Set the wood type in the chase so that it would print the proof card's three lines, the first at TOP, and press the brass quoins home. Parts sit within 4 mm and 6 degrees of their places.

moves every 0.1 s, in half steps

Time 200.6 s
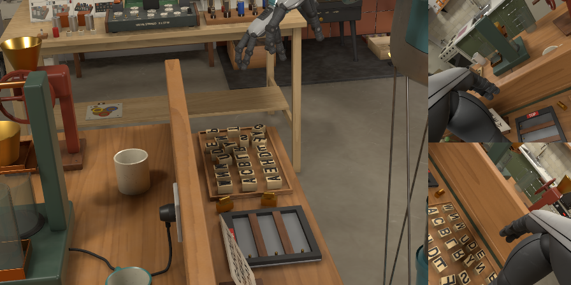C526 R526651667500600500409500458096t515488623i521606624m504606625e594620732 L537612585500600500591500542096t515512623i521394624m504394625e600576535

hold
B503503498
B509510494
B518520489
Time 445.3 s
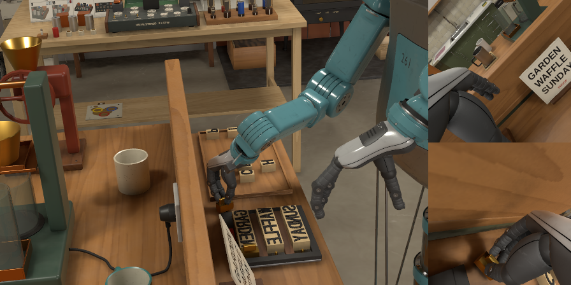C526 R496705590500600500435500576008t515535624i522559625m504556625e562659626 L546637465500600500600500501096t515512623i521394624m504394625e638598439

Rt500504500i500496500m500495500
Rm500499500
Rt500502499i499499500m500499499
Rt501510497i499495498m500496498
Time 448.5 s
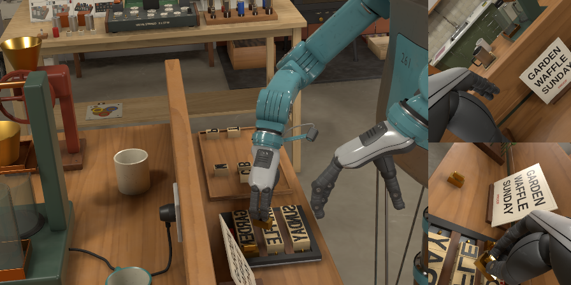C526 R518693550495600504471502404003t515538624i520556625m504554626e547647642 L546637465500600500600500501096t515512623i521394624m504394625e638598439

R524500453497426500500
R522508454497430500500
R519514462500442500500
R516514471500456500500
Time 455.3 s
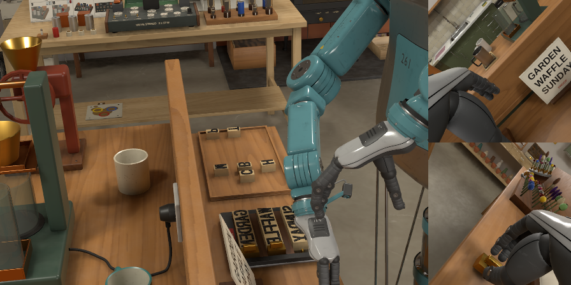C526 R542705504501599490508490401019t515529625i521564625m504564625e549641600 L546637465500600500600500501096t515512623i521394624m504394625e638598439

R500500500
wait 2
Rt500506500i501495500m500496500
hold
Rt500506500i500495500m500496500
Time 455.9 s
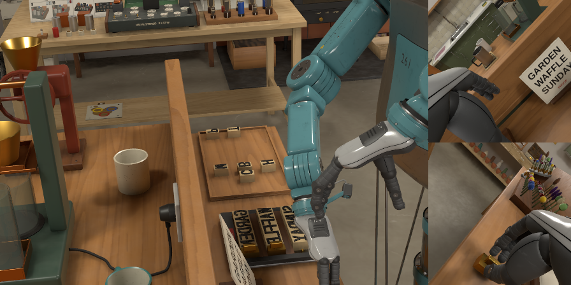C526 R542705504501599490508490401012t515534625i521560625m504561625e549641600 L546637465500600500600500501096t515512623i521394624m504394625e638598439

Rt500506500i500495500m500495500
Rt500505500i500495500
Rt500501499i500494500m500495500
Rt500505498i500497499m500499500
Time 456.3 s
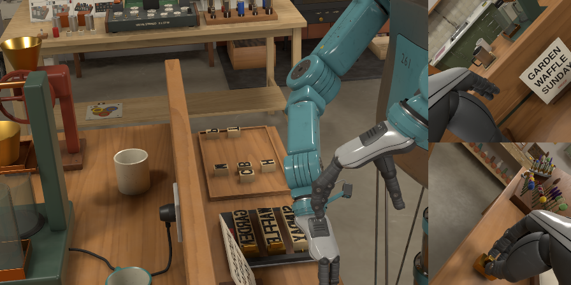C526 R542705504501599490508490401006t515536625i521556626m504557625e549641600 L546637465500600500600500501096t515512623i521394624m504394625e638598439

Rt501513496i499493497m500498499
Rt502521492i499490495m501496497
Rt502522492i499488495m501494497
Ri499487495
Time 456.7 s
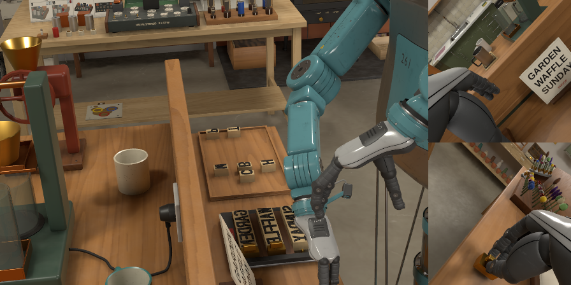C526 R542706504501600490508490401003t515539624i522556626m504557625e549641600 L546637465500600500600500501096t515512623i521394624m504394625e638598439

Rm500493497
R500496500
R500492500
R500474500e486486508
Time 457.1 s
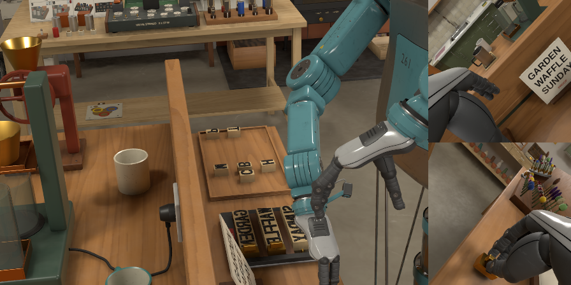C526 R542705504501599490508490401003t515539624i522556626m504557625e548641601 L546637465500600500600500501096t515512623i521394624m504394625e638598439

R500448500e473476512
R498438510e470476523
R495452527501500501500e472484535
R493472548503500503500
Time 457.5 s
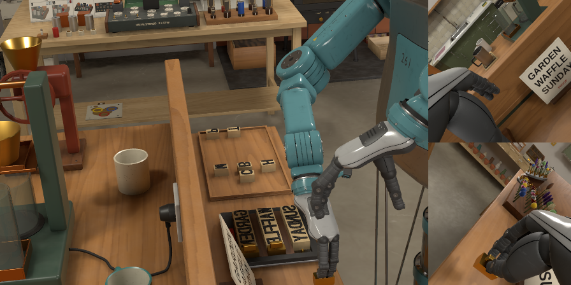C526 R541694506501600490508490401003t515539624i522556626m504557625e543637605 L546637465500600500600500501096t515512623i521394624m504394625e638598439

R491490569506500503500
R488498583507500504500
R489500587507500504500
R491504586507498504500
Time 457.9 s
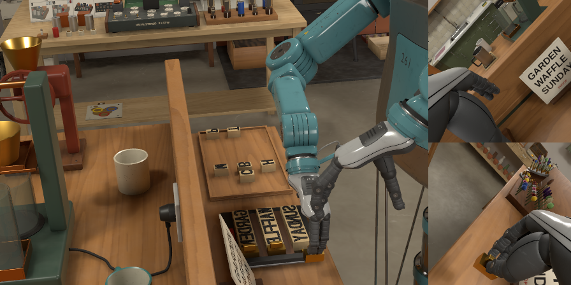C526 R539693523497600494508494400003t515539624i522556626m504557625e538637621 L546637465500600500600500501096t515512623i521394624m504394625e638598439

R491510586507498504500
R490516576507500504500
R493518559506500503500
R495512538504500502500
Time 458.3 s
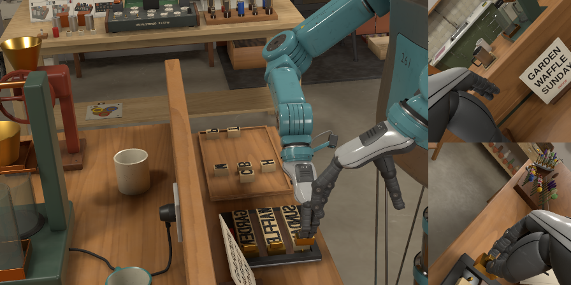C526 R537695538494600498508499400003t515539624i522556626m504557625e538637635 L546637465500600500600500501096t515512623i521394624m504394625e638598439

hold
hold
hold
R500500500t503519492i498486494
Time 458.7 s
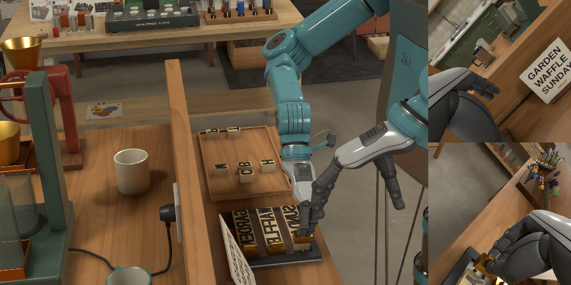C526 R537696541494600499509500400003t515539624i522556626m504557625e538637636 L546637465500600500600500501096t515512623i521394624m504394625e638598439

R500500500499500501500
R497500503489500500500
R497502506479500501500
R501512504483500505500
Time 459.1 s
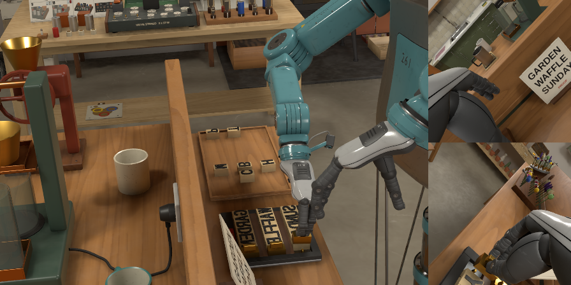C526 R536697541493599492508492401003t515538624i520556626m504556625e539638640 L546637465500600500600500501096t515512623i521394624m504394625e638598439

R506520503493500510500e511512512
R506522500498500507500
R503518500
R503512500
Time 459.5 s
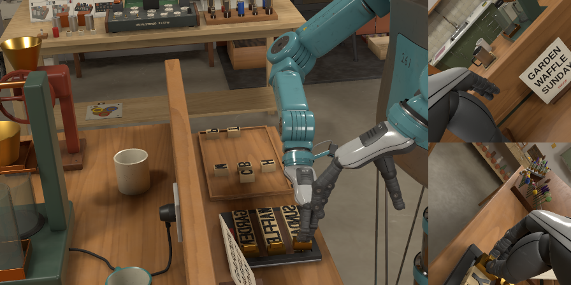C526 R537701541489599488509489401003t515538624i520556626m504556625e541640641 L546637465500600500600500501096t515512623i521394624m504394625e638598439

R503504500500500497500
R500504500502500487500
R493508498503500480500
R490508498500500483500
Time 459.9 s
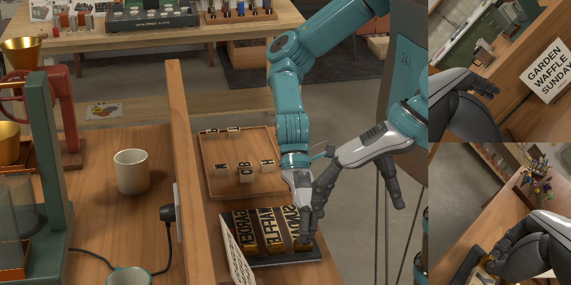C526 R537702541496599490508490401003t515538624i520556626m504556625e540639640 L546637465500600500600500501096t515512623i521394624m504394625e638598439

R493508498499500490500
R496506501
hold
hold
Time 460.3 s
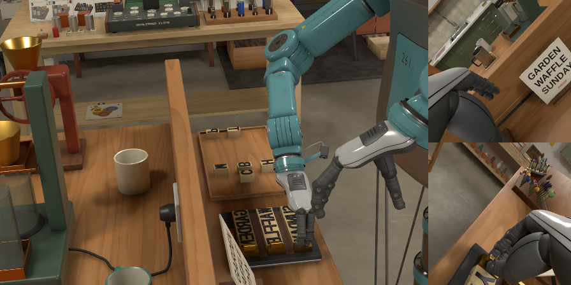C526 R536703541501599489508489401003t515539624i520556626m504557625e539638639 L547637465500600500600500501096t515512623i521394624m504394625e638598439

R500500500500500500500
hold
hold
hold
Rt502516494i500488495m500494497
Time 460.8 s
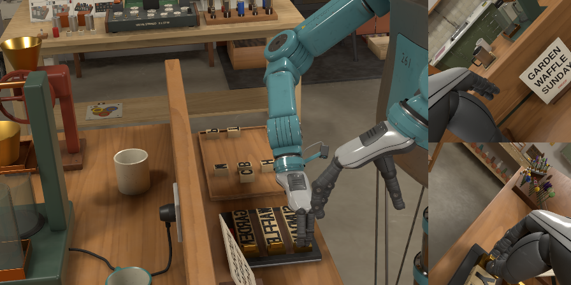C526 R536703541501599489508489401003t515539624i520556626m504557625e539638639 L546637465500600500600500501096t515512623i521394624m504394625e638598439

Rt501507498i500495498m500497499
Rt500499500i500501500m500501500
hold
Rt500498500i500501500m500501500
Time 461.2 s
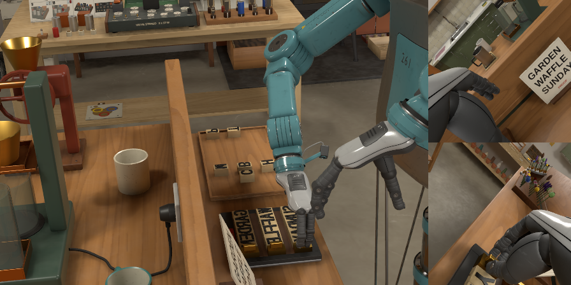C526 R536703541501599489508489401006t515538624i520558626m504559626e539638639 L546637465500600500600500501096t515512623i521394624m504394625e638598439

Rt500497500i500501499m500502499
Rt500494500i499504499m500504499
Rt500492500i500505499m500505499
Rt500491501i501504500m500503500
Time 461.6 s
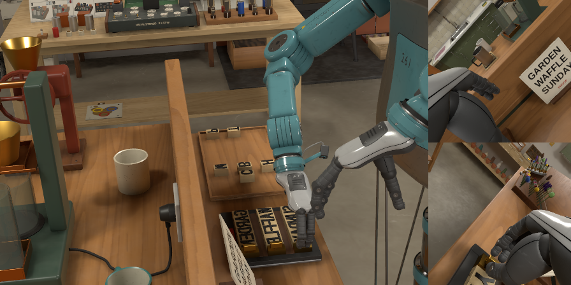C526 R536703541501599489508489401012t515536623i520562625m504563625e539638639 L546637465500600500600500501096t515512623i521394624m504394625e638598439

Rt500490501
Ri501500501m500499501
Rt500493501
R499504501t500494502i500499500
R499502501501500501500t500495502
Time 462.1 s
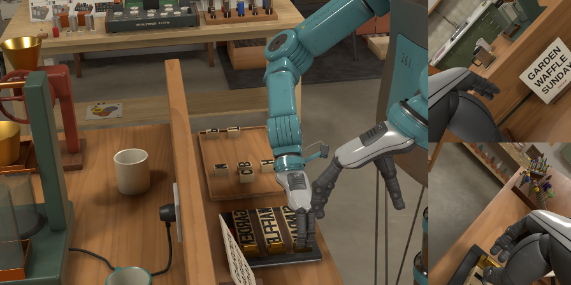C526 R536702541501599489508489401018t515530624i521563626m504563626e539638639 L546637465500600500600500501096t515512623i521394624m504394625e638598439

hold
R501494501t500496501
R501486501
R499478499t500501500
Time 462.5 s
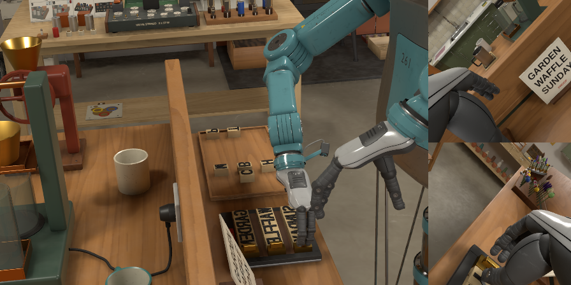C526 R536701541500599490508490401021t515526625i521562625m504563626e539638639 L546637465500600500600500501096t515512623i521394624m504394625e638598439

R499476499t500504500
R500484500t500504499
hold
hold
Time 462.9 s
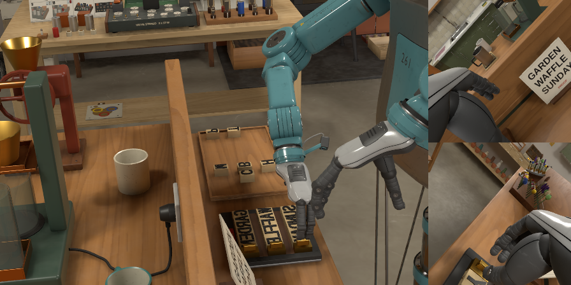C526 R536698541500599489508489401017t516530624i521562625m504563626e538637640 L546637465500600500600500501096t515512623i521394624m504394625e638598439

hold
Rt500501500i500498500m500497499
Rt500504500i500495500m500494499
Ri500495500
Rt499504500i500495500m500495500
Rt499504500i500495500m500496500
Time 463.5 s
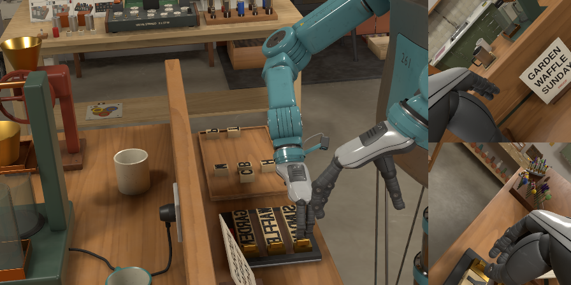C526 R536698541500599489508489401008t515534624i521557626m504557625e538637640 L546637465500600500600500501096t515512623i521394624m504394625e638598439

Rt500504500i500495500m500496500
Rt500504500i500494500m500495500
Rt500504500
Rt500504500
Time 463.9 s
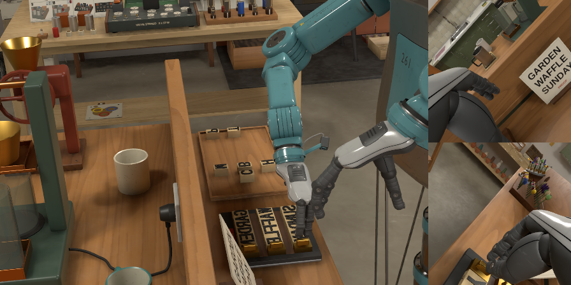C526 R536698541500599489508489401000t515538624i521552626m504552625e538637640 L546637465500600500600500501096t515512623i521394624m504394625e638598439

R500504497508498500500t500504500
R500510497521498502500t500504498i500496498m500498499
R500514497520498501500t501509497i499493497m501497499
R500516497t501507498i499495498m501498499
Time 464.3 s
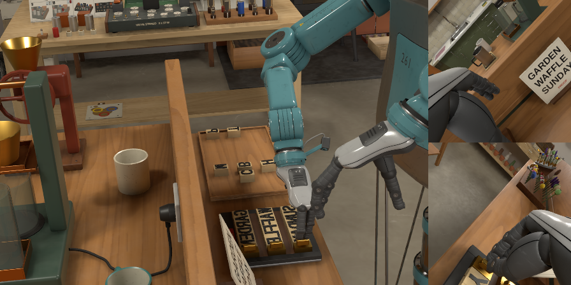C526 R536700541500600499509499400000t515541624i521550625m504549625e537636635 L546637465500600500600500501096t515512623i521394624m504394625e638598439

R500516500t501503499i500497499m501500500
R500518503t501504499i500496499
R501522504t502512496i499492497m500498500
R501526504t502519492i498487494m500496498
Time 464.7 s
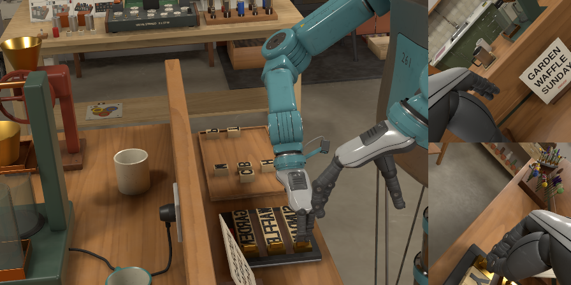C526 R536701540500600499509499400000t515541624i521550625m505548623e537636634 L547636465500600500600500501096t515512623i521394624m504394625e638598439

R501526504503500500500
hold
Ri499485494m500496499
hold
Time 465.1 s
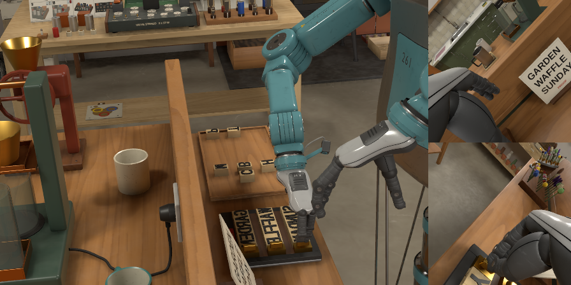C526 R536701540499600499509500400000t514541624i521549625m505547623e537636634 L547637465500600500600500501096t515512623i521394624m504394625e638598439

hold
hold
R501518507
R501510507i495489495
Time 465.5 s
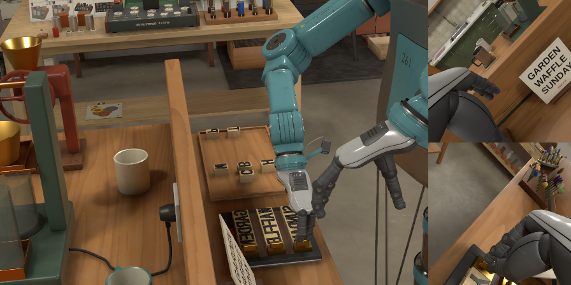C526 R536701540499600500509500400000t515541624i524546624m504546623e537636634 L547637465500600500600500501096t515512623i521394624m504394625e638598439

R500498506
R497486506
R487484504t502514495i495494497m500498499
R473490498i496497498
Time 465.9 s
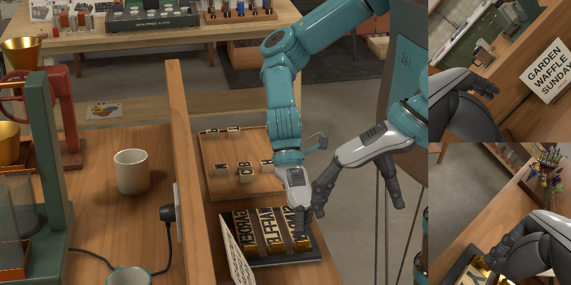C526 R534699541500600501509501400000t513543623i523545624m504548624e536635635 L546636465500600500600500501096t515512623i521394624m504394625e638598439

R455498493t503512496
R444500493t503511496i498496498m500498499
R449502496t503510497i498497499
R465506498t503509497m500498499
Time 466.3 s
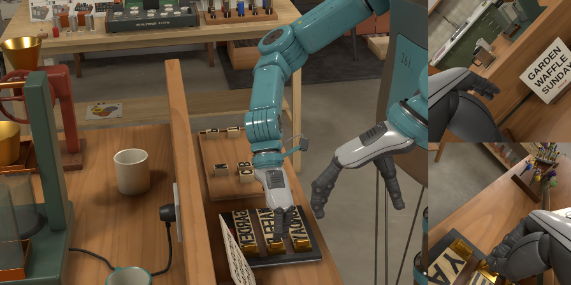C526 R524699540500600500509500400000t512543624i521547625m504549625e535633631 L546637465500600500600500501096t515512623i521394624m504394625e638598439

R482512498i499497498
R493514498t503506497i500498498m500499499
R499516499t502500499i501501500m500501500
R501518501i501503500m500502501
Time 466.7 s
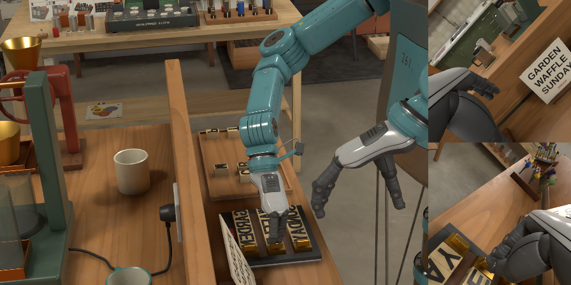C526 R523701539500600500509500400000t512541623i521546624m504548623e536634630 L547636465500600500600500501096t515512623i521394624m504394625e638598439

R501522504t503505498i501501500m500501501
R500526506t503514496i500496498m500499500
Rt504519493i499492496m500498500
R500524506i498489495m500496500
Rt504519493
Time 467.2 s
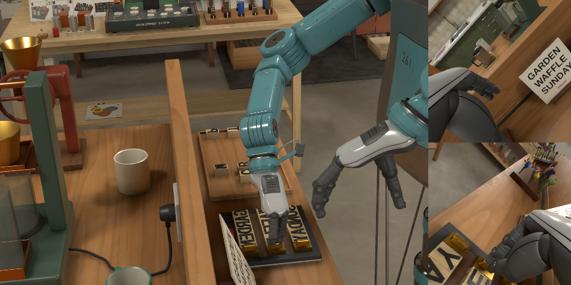C526 R522701539499600499509499400000t512541623i520545624m504546623e536634630 L547636465500600500600500501096t515512623i521394624m504394625e638598439

Ri498489495
Ri500490495m501498499
Ri500491495m501497499
Ri498489495
R503520506i497489495
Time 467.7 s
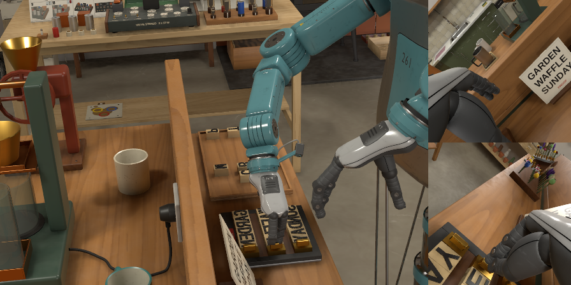C526 R522701539499600499509499400000t514541624i523545624m504546623e536634629 L547637465500600500600500501096t515512623i521394624m504394625e638598439

R504514507
R504504507
R503490506e493488507
R496484504
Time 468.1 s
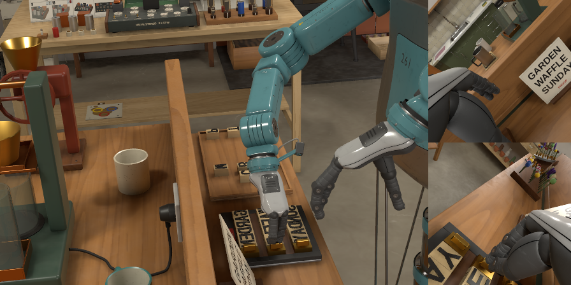C526 R522700540500600501509501400000t513543623i522545624m504548624e535633630 L546637465500600500600500501096t515512623i521394624m504394625e638598439

R480486499t503507498i499499499m501500500
R463496496
R448500494m500499499
R446502493i499499499m500499499
